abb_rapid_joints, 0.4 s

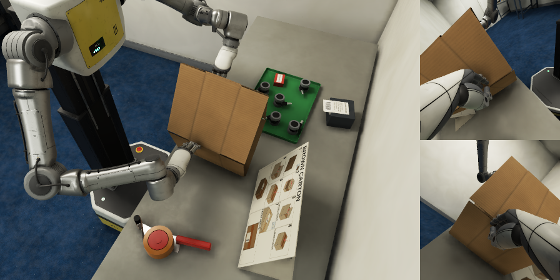R joints 15 39 -28 104 99 -63 -69, 485 -128 942, -1 46 -89, -2 89 46, 22, tips 25 79 112, 26 118 132, 4 116 137, -13 117 130. L joints 20 43 -18 128 78 -91 -33, 478 206 1070, 0 4 -100, -2 100 4, 26, tips 25 -79 111, 24 -121 131, 0 -121 132, -13 -122 129. Torso joints 918. Base. Camera 871 -699 1992, -26 54 -80, 90 43 -1
T_ROB_R: MoveAbsJ [14.6,39.4,-28.2,103.8,99.4,-62.5,-68.5], vmax, fine, tool0;
T_ROB_R: g_MoveTo 22.1;
T_ROB_R: Set_thumb [25.3,79.0,111.7];
T_ROB_R: Set_index [26.2,118.5,132.2];
T_ROB_R: Set_middle [3.8,116.1,136.9];
T_ROB_R: Set_ring [-13.2,117.4,129.8];
T_ROB_L: MoveAbsJ [19.9,43.5,-18.4,127.6,77.8,-90.8,-32.8], vmax, fine, tool0;
T_ROB_L: g_MoveTo 26.4;
T_ROB_L: Set_thumb [25.3,-78.7,111.3];
T_ROB_L: Set_index [23.9,-121.1,130.7];
T_ROB_L: Set_middle [-0.1,-121.5,131.6];
T_ROB_L: Set_ring [-13.4,-122.3,129.0];
Set_torso [918.0];
Set_base [0.0,0.0,0.0];

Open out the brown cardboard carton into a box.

T_ROB_R: MoveAbsJ [14.1,37.5,-26.7,100.3,103.7,-63.9,-73.9], vmax, fine, tool0;
T_ROB_R: g_MoveTo 28.3;
T_ROB_R: Set_thumb [25.4,80.0,108.8];
T_ROB_R: Set_index [26.5,125.9,128.9];
T_ROB_R: Set_middle [3.8,121.9,136.0];
T_ROB_R: Set_ring [-13.0,119.2,129.6];
T_ROB_L: MoveAbsJ [23.6,43.4,-21.1,128.8,76.5,-93.8,-28.5], vmax, fine, tool0;
T_ROB_L: g_MoveTo 24.9;
T_ROB_L: Set_thumb [25.3,-79.7,110.3];
T_ROB_L: Set_index [31.7,-121.2,131.2];
T_ROB_L: Set_middle [13.0,-119.2,136.2];
T_ROB_L: Set_ring [-12.4,-121.3,129.0];
Set_base [0.0,0.1,0.0];
